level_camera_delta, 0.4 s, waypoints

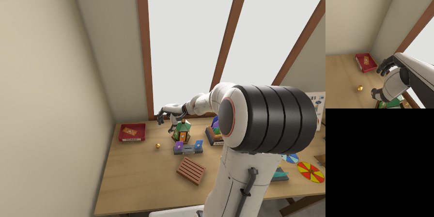R 18 618 571, -21 98 -3, -64 -12 76, 59, tips 21 27 177, 34 107 178, 9 107 178, -14 57 94, -31 55 84. Base. Camera 819, 0 64 77, 100 0 0

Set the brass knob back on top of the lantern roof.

R460561484507454487487t500509498i500493499m500492498r500500497l501501497 B500500500
